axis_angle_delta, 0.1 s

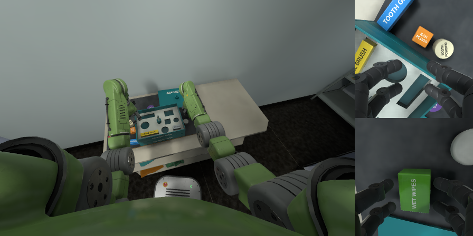R 618 -62 50, 7 -19 -98, -36 91 -20, 53, tips 18 -34 147, 18 35 147, -18 35 147, -18 -34 146. L 463 299 161, 0 0 -100, 61 79 0, 32, tips 18 24 147, 18 -24 147, -18 -24 147, -18 24 146. Base. Camera 102 6 785, 52 4 -85, 7 -100 0

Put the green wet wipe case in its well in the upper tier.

right position: 0.1 0.0 -0.8; rotation: 0.42 -0.90 0.12 0.2; gripper: 4.3; thumb: 0.0 0.6 0.0; index: 0.0 -0.5 0.0; middle: 0.0 -0.5 0.0; ring: 0.0 0.5 0.0
left position: 0.0 0.0 0.0; gripper: 3.2; thumb: 0.0 -0.1 0.0; index: 0.0 0.0 0.0; middle: 0.0 0.0 0.0; ring: 0.0 0.0 0.0
base: 0.0 0.0 0.0
